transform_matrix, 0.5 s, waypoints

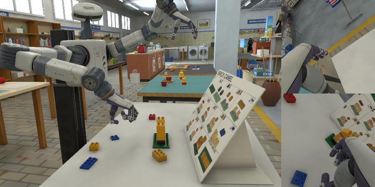R 426 -472 70, 1 0 -100, 87 49 1, 26, tips 16 18 106, 16 75 108, 6 43 74, -10 40 66, -21 40 59. L 629 -11 408, 0 0 -100, -100 0 0, 96, tips 15 12 123, 21 -106 124, 4 -106 125, -13 -107 122, -28 -104 102. Base. Camera 715 -1287 383, -25 94 -22, 97 25 -4
right matrix: -0.489 0.872 0.006 0.426 0.872 0.489 0.003 -0.472 -0.001 0.007 -1.000 0.070; gripper: 0.026; thumb: 0.016 0.018 0.106; index: 0.016 0.075 0.108; middle: 0.006 0.043 0.074; ring: -0.010 0.040 0.066; little: -0.021 0.040 0.059
left matrix: 0.001 -1.000 -0.001 0.629 -1.000 -0.001 -0.001 -0.011 0.001 0.001 -1.000 0.408; gripper: 0.096; thumb: 0.015 0.012 0.123; index: 0.021 -0.106 0.124; middle: 0.004 -0.106 0.125; ring: -0.013 -0.107 0.122; little: -0.028 -0.104 0.102
base: 0.000 0.000 0.000

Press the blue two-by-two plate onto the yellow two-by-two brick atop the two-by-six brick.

right matrix: -0.593 0.805 0.006 0.381 0.805 0.593 -0.002 -0.467 -0.005 0.003 -1.000 0.049; index: 0.016 0.074 0.107; middle: 0.006 0.043 0.075; ring: -0.010 0.040 0.065
left matrix: 0.000 -1.000 0.000 0.629 -1.000 0.000 0.000 -0.011 0.000 0.000 -1.000 0.408
